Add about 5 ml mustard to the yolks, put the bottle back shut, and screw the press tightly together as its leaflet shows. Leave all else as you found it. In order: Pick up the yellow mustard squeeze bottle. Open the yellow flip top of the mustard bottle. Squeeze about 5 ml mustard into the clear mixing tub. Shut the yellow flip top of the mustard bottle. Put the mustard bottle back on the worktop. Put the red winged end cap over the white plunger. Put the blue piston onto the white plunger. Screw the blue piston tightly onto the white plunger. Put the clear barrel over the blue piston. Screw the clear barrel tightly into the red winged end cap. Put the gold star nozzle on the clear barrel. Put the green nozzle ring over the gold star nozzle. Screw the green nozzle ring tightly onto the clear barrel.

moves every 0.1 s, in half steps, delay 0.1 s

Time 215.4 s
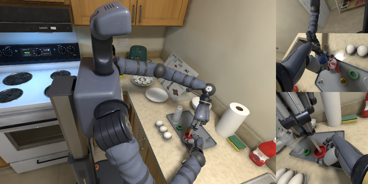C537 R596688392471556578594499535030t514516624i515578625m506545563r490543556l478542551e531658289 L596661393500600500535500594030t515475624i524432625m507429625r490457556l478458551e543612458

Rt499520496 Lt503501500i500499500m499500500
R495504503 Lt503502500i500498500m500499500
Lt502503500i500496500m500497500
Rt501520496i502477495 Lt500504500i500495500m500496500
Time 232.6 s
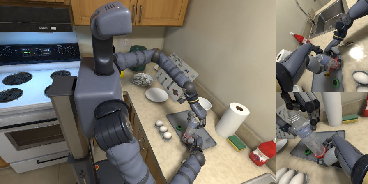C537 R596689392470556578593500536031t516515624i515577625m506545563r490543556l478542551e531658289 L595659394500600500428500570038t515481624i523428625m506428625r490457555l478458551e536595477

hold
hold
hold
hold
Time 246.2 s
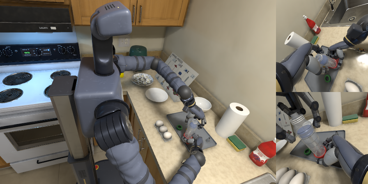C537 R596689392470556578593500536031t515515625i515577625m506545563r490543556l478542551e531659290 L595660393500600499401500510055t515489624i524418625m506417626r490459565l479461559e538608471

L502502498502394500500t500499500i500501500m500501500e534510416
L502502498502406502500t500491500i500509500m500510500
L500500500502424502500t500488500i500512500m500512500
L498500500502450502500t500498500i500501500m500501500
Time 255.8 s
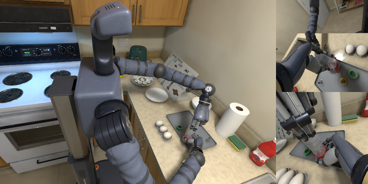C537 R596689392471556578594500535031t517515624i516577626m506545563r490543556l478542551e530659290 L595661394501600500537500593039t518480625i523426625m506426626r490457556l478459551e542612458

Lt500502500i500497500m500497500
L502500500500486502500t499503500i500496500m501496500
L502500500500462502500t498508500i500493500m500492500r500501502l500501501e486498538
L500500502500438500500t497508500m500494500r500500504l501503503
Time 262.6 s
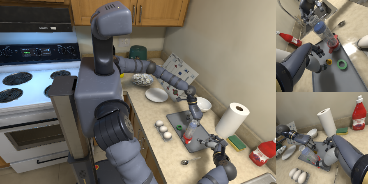C537 R605661371463547580591500542046t515505625i515588626m506544574r490541566l479539560e535648279 L603683414500600500454500589031t515476624i524430625m506430625r490460566l478461560e530620479

L500534500500498500500
L502530502
L500526502
L500518500
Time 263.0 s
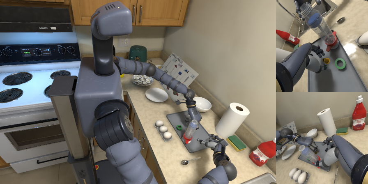C537 R605661371463547580591500542046t515505625i515588626m506544574r490541566l479539560e535648279 L603690414499600500454500589031t515476624i524430625m506430625r490460566l478461560e530623478

L500516500t500498500m500502500
L500510500t500495500i500504500m500505500
L498504500t500495500
Lt500495500m500505500
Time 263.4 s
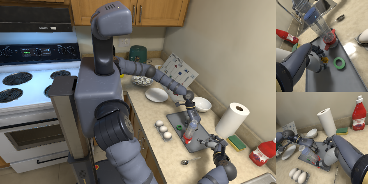C537 R605661371463547580591500542046t515505625i515588626m506544574r490541566l479539560e535648279 L603692414500600500454500589024t515473624i524432625m506434625r490460566l478461560e529625477

Lt500496500i500504500m500505500
L500500500t500496500m500505500
Lt500496500i500504500m500505500
Lt500496500i500504500m500505500
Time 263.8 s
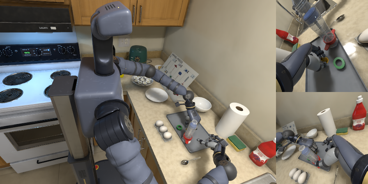C537 R605661371463547580591500542046t515505625i515588626m506544574r490541566l479539560e535648279 L603692414500600500454500589015t515468624i524436625m506439625r490460566l478461560e529625477

Lt500496500i500504500m500505500
Lt500498500i500504500m500501500
Lt500500499i500504500
Li500504500
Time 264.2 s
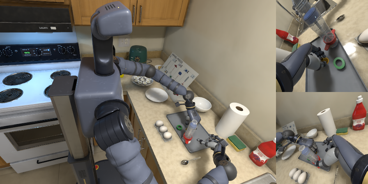C537 R605661371463547580591500542046t515505625i515588626m506544574r490541566l479539560e535648279 L603692414500600500454500589010t515466625i524441625m506441626r490460566l478461560e529625477

Lt500495499i499500500m500504499l501500499
Lt500491498i499500499m500505498r500500497l501500498
Ll501500497
Li500502499r500500497
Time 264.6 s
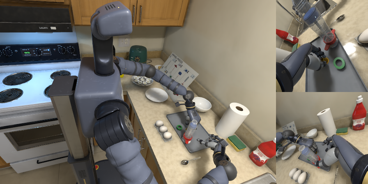C537 R605661371463547580591500542046t515505625i515588626m506544574r490541566l479539560e535648279 L603692414500600500454500589008t516465624i523441625m506442626r490460564l479460558e529625477

Lr500500497l500500498
Lm500505498r500500497l500500498
Ll500500498
Lr500500497l500499498
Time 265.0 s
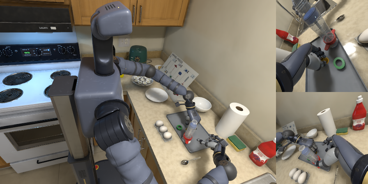C537 R605661371463547580591500542046t515505625i515588626m506544574r490541566l479539560e535648279 L603692414500600500454500589008t516465624i524441625m507442626r490460561l479460555e529625477

L500492500
L500480500r500499498l500499498
L498464500e503476510
L496452499e502468514
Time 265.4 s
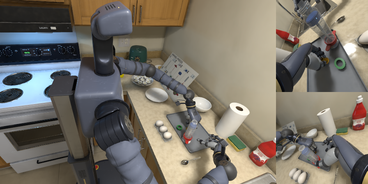C537 R605661371463547580591500542046t515505625i515588626m506544574r490541566l479539560e535648279 L603688414500600500454500589008t516465624i524441625m507442626r490459558l478459553e530622478

L496432499m499505498r500499499l500500499e501462518
L494412499e501456520
L492398497e499450520
L490392497e499444518
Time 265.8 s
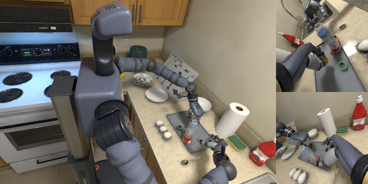C537 R605661371463547580591500542046t515505625i515588626m506544574r490541566l479539560e535648279 L602670414500600500454500589008t516465624i524441625m506442626r490459558l478459552e530613483

L488394484
L485402465
L480416443r499499499
L475434422
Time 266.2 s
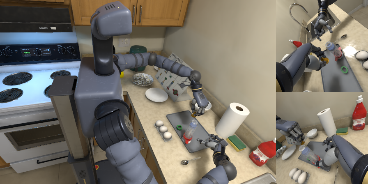C537 R605661372463547580591500542046t515505625i515588626m506544574r490541566l479539560e535648279 L598648407500600500454500589008t516465624i524441625m506442626r490458557l478459552e531602483

L477456422e525468467
L484480441e518476474
L490496468e508492487
L495502489
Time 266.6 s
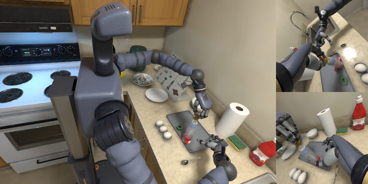C537 R605661371463547580591500542046t515505625i515588626m506544574r490541566l479539560e535648279 L595643394500600501454499589008t516465624i524441625m506442626r490458557l478459552e535597477

hold
hold
hold
L500504498498500502500
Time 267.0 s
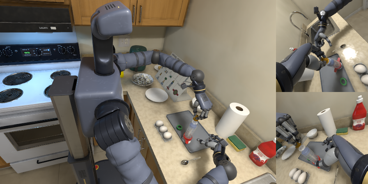C537 R605661371463547580591500542046t515505625i515588626m506544574r490541566l479539560e535648279 L595643394500600500454500589008t516465624i524441625m506442626r490458557l478459552e535597477

L502508500495500503500
L502514500495500503500
L502518502497500504500
L500516500
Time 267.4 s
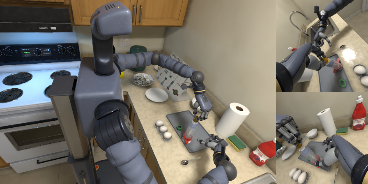C537 R605661371463547580591500542046t515505625i515588626m506544574r490541566l479539560e535648279 L595646394497600497454501589008t516465624i524441625m506442626r490458557l478459552e535600477

L500510498
Lt499494499
L500502500
hold
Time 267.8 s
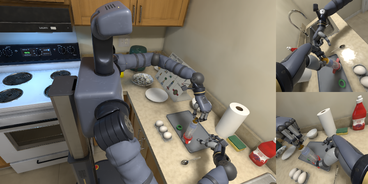C537 R605661371463547580591500542046t515505625i515588626m506544574r490541566l479539560e535648279 L595647393497600497454501589008t515465625i524442625m506442626r490458557l478459552e536601477

hold
Lt499493497m500506497
Lt499488496i499504499m500508497
Lt500484494i499506498m500510495l500499499
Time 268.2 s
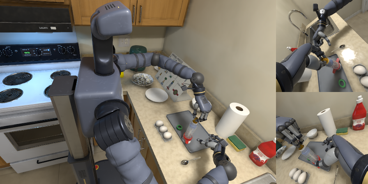C537 R605661371463547580591500542046t515505625i515588626m506544574r490541566l479539560e535648279 L595647393497600497454501589008t515465624i524442625m506442626r490458557l478459552e536601477

Lt500492498i499503499m500505498
Lt500500501i500499500m499500500l500500501
Lt500502500i500498500m499498500l500501501
Lt500503500i500496500m500497500
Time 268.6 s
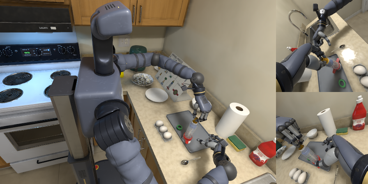C537 R605661371463547580591500542046t515505625i515588626m506544574r490541566l479539560e535648279 L595647393497600497454501589010t515466625i524441625m506441626r490458557l478459552e536601477

L500500500t500504500i500496500m500496500
Lt500507500i500492500m500492500r500500502l501500501
Li500495501r500501504l501501504
Ll501500503
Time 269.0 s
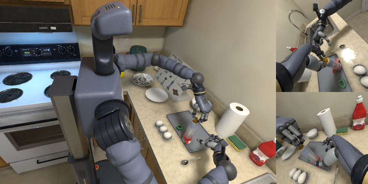C537 R605661371463547580591500542046t515505625i515588626m506544574r490541566l479539560e535648279 L595647393497600497454501589023t515472625i524434625m506434626r490458559l478459554e536601477

Lm501499500r501503504l500500503
Lr501502504l500500502
L500492500t500502500i500497500m500498500
L500480500r500500502l500500502
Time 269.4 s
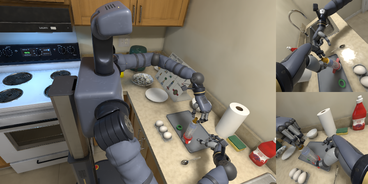C537 R605661371463547580591500542046t515505625i515588626m506544574r490541566l479539560e535648279 L595646393497600497454501589025t515474625i524433626m506433626r491461564l478460557e536600477

L498468500t500502500r499499502l501501502
L498462500l501501502
L507468507500498500500t500507500i500494500m500493500
L524484518500494498500t500511500i500490500m500489500r500500501
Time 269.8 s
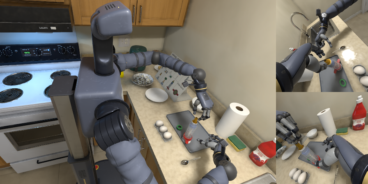C537 R605661371463547580591500542046t515505625i515588626m506544574r490541566l479539560e535648279 L596639394497600497453501588031t515476625i524430626m506430626r490460565l479461559e536597477

L544510533502486498500
L563536552502476498500e500508500
L548562559502474498500e490518515
L504584555502476498500e477530533
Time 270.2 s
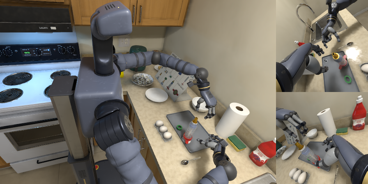C537 R605661371463547580591500542046t515505625i515588626m506544574r490541566l479539560e535648279 L606646404498600498440500580050t515486625i524421626m506420626r490460566l479461559e535599478

L465596545502480498500e463536549
L444598538501484496500e456536552
L437598533500486498500e457536546
L435596531502488498500
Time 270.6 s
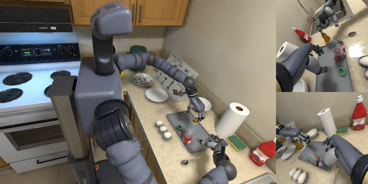C537 R605661372463547580591500542046t515505625i515588626m506544574r490541566l479539560e535648279 L596668413500600499430500572050t515486625i524421626m506420626r490460566l479461559e526607488

L448588527502490500500
L467570517500494500500
L485544508
L494518501
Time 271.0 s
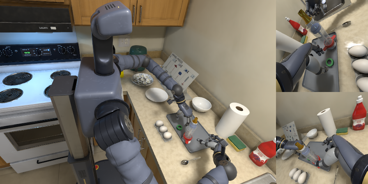C537 R605661371463547580591500542046t515505625i515588626m506544574r490541566l479539560e535648279 L588683417500600500427500568050t515486625i524421626m506420626r490460566l479461559e520614492

hold
hold
L500500500
L500500500500498500500
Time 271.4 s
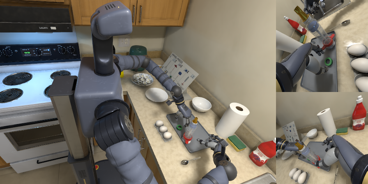C537 R605661371463547580591500542046t515505625i515588626m506544574r490541566l479539560e535648279 L588683417500600500427500568050t515486625i524421626m506420626r490460566l479461559e520615492

hold
hold
Ri500501500
Rt500497500i501505500m500501509
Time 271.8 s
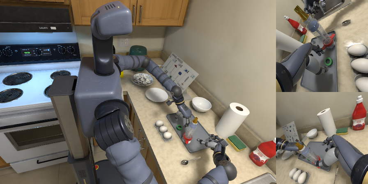C537 R605661371463547580591500542046t515505625i515588626m506544574r490541566l479539560e535648279 L588684417500600500426500567050t515486625i524421626m506420626r490460566l479461559e520615492

Rt500491500i504511500m499507529
Rt500485499i506514499m499535547
Rt500486498i506510499m500555540
Ri505507499m501552522
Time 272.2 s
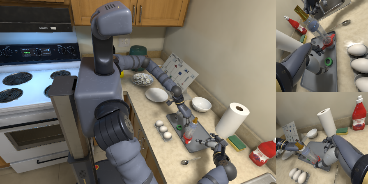C537 R605661371463547580591500542081t515491624i521602625m505572621r490541566l479539560e535648279 L588684417500600500426500567050t515486625i524421626m506420626r490460566l479461559e520615492

Ri503504499m501533504
Rm501514500
hold
L500502500
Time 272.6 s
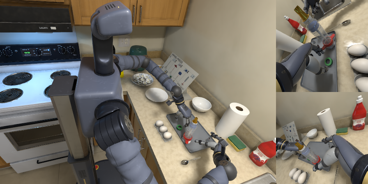C537 R605661371463547580591500542096t515488623i524603625m506605625r490541566l479539560e535648279 L588684417500600500426500567050t515486625i524421626m506420626r490460566l479461559e520615492

Rm500501500 L500512500
L500524500
L498532500
L500534500
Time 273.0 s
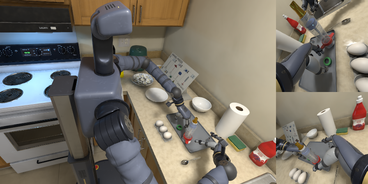C537 R605661371463547580591500542096t515488623i524602625m506606625r490541566l479539560e535648279 L588688417500600500426500567050t515486625i524421626m506420626r490460566l479461559e520617492

L500528500
L500522500
L500518500
L498516500t500493500i500505500m500506500e505500497
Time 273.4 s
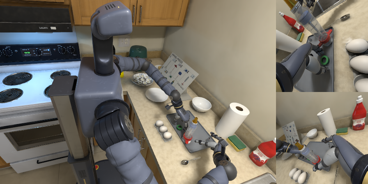C537 R605661371463547580591500542096t515488623i524602625m506606625r490541566l479539560e535648279 L588693417500600500426500568050t515486625i524421626m506420626r490460566l479461559e520620490

Lt500487500i500512500m500513500e504496499
Lt500491500i500509500m500509500
Lt500493499i500503499m500503499r500500499
Lt501486497i499504499m500504498r500500497l500500498
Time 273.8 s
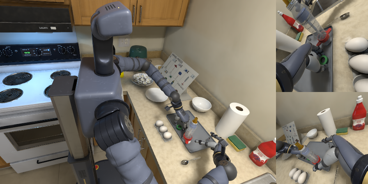C537 R605661371463547580591500542096t515488623i524602625m506606625r490541566l479539560e535648279 L588695417500600500426500567034t515478625i524429626m506429626r490460566l479461559e521620490

Lt502479494i499508497m500508496l501500497
Li499510498m500509497r500500497
Li499512498m500511497r500500497l501499497
Lt501482495m500510497r500500497
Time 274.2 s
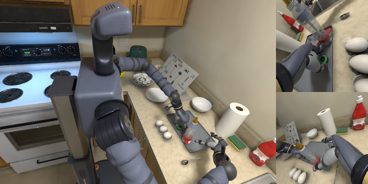C537 R605661371463547580591500542096t515488623i524602625m506606625r490541566l479539560e535648279 L588695417500600500426500567031t516475624i524428625m506429625r490460562l479461556e521620490

Lr500500497l500500498
Lr500499497l500500498
hold
Li498510497r500499498l500499498
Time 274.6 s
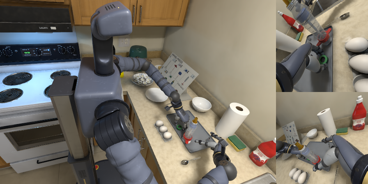C537 R605661371463547580591500542096t515488623i524602625m506606625r490541566l479539560e535648279 L588695417500600500426500567031t515475624i524429626m506429625r490460559l479460554e521620490

L500500500
R500500502t500506501i500499500m500497500 Lr500499498l500499498
R492508513t500516501i500491500m500489500 L500488500
R484518530t500516501i500491500m500488500 L500472500
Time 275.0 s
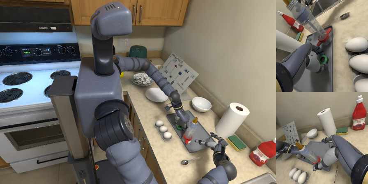C537 R605662373463547580591500542092t515494624i523599626m506603625r490541566l479539560e535649279 L588694417500600500426500567031t515475624i524429625m506429625r490459557l478459552e521619490

R475528549t500513500m500488500 L502454498502498500500r499499499l500499499
R467536562t500506500i500492499m500488500 L504440499502496502500
R467534560t500505500i501500500m500498500 L508416497500490502500
R477526547500502500500t500512500i500496500m500496500r500500498l500500499 L513396494500484500500
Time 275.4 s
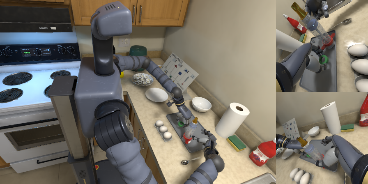C537 R598669385462547580591500542066t515507624i524589626m506588625r490541566l479539560e534653284 L589680416499600500423499564031t515475624i524429625m506429625r490458556l478458551e521613492

R483520534t500502500i500496500m500496500r500499500l500499500 L513386492500484500500e510444503
R486516524i500497500m500495500 L514384490500484500500e515440496
R491512517i500496500 L514390474500482500500e522444485
R494508515t500502500i500499500m500498500 L513398451500482500500
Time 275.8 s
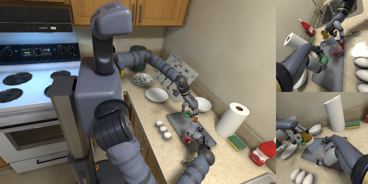C537 R595672391463547580591500542061t515510624i524586626m506585625r490540566l479538560e533655287 L592655413500600500416500554031t515475624i524429625m506429625r490458556l478458551e524601491

R497506510t500511500i500490500m500490500l500501500 L512412429500482500500
R498504502t500512500i500489500m500488500 L509430412502482502500
Rt500511500i500489500m500488500 L505456422502486500500
Rt500503500m500500499 L504480444500490498500
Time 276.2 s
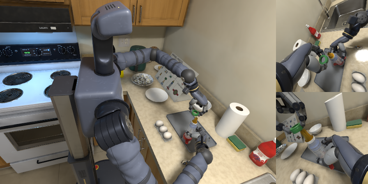C537 R595673392463547580591500542042t515519625i524576626m506576626r490540566l478539560e533656288 L594640397500600501410499543031t515475624i524429625m506429625r490458556l478458551e534593479

Rt500500499i500498499m500498499 L502494474
Rt501508498i499496499m500495498r500501498l501500499 L501498494
Rt501516497i499492498m500490498r500500497l501500497
Rt501521496i499491499m500490498
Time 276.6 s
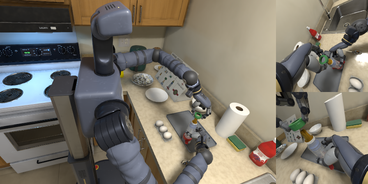C537 R595673392463547580591500542041t515519624i523574625m506575625r490540565l479539559e533656287 L595639393500600500409500541031t515475624i524429625m506429625r490458556l478458551e536593476

Rr500500497
Ri499490499m499489498r500500497l501500498
Ri499489498m499489497l501500498
R500498502r500500497l500500498 L498502500
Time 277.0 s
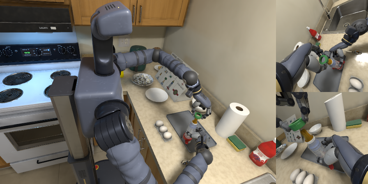C537 R595673392463547580591500542040t515520624i523574626m506575626r490540561l479539556e533656287 L595639393500600500409500541031t515475624i524429625m506429625r490458556l478458551e536593476

Rl500500498
L498500500
Ri499490498r500501497l500501498
hold
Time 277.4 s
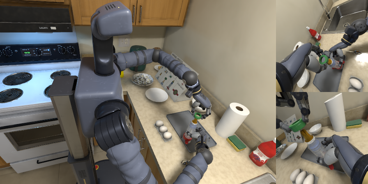C537 R595673392463547580591500542040t515520624i523574626m506575625r490540558l479540553e533656287 L594639393500600500409500541031t515475624i524429625m506429625r490458556l478458551e536593476

Lt500481495m500508498r500499500
Rr500501499l500501498 L500508500500498502500
R500500500 L500522500498498502500e500504500
L498532500496500501500e497512506
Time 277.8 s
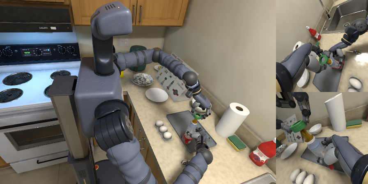C537 R595673392463547580591500542040t515520624i523574626m506575625r490541557l478541551e533656288 L594642393499600500408499540031t514475624i524429625m506429625r490457556l478458551e536594476

Rr500501499 L498532500
L498530500498500502500
L498524500498500502500
L498518500
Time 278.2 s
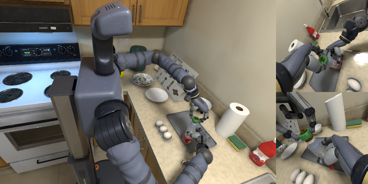C537 R595673392463547580591500542040t515520624i523574626m506575625r490542556l478541551e533656288 L594648393498600498408499540031t514475624i524429625m506429625r490457556l478458551e536597476

L498516500
L500512500
L500506500
hold
